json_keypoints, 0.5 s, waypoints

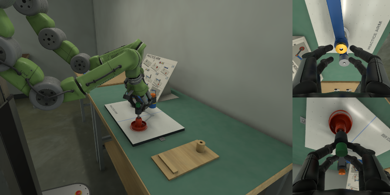R 529 -94 120, 29 25 -92, -65 76 0, 20, tips 18 -17 147, 18 19 147, -18 15 146, -18 -14 146. L 552 144 121, -3 19 -98, -99 -17 0, 42, tips 18 29 146, 18 -29 147, -18 -29 147, -18 29 147. Base. Camera 311 -795 461, 30 88 -38, 95 -31 2
{"right": {"points": [494.1, -124.7, 230.9, 541.7, -109.3, 119.9, 515.4, -79.0, 120.1], "thumb": [18.5, -17.3, 146.9], "index": [18.4, 18.8, 147.2], "middle": [-18.4, 15.2, 145.9], "ring": [-18.4, -13.8, 146.1]}, "left": {"points": [556.0, 121.2, 238.7, 521.4, 139.1, 121.1, 582.2, 149.3, 120.9], "thumb": [18.4, 28.9, 146.4], "index": [18.4, -28.8, 146.5], "middle": [-18.4, -29.0, 146.6], "ring": [-18.4, 28.9, 146.7]}, "base": [0.0, 0.0, 0.000]}

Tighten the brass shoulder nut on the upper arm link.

{"right": {"points": [496.1, -123.5, 237.1, 538.4, -102.6, 126.0, 522.1, -83.8, 126.2], "thumb": [18.5, 6.8, 135.8], "index": [18.4, -15.5, 130.1], "middle": [-18.4, -11.9, 131.9], "ring": [-18.4, 13.2, 131.2]}, "left": {"points": [555.5, 121.6, 238.7, 535.0, 142.7, 121.1, 568.5, 148.3, 121.2], "thumb": [18.4, 12.1, 142.4], "index": [18.4, -6.8, 140.6], "middle": [-18.4, -6.6, 140.7], "ring": [-18.4, 6.5, 140.7]}, "base": [0.1, 0.0, 0.000]}
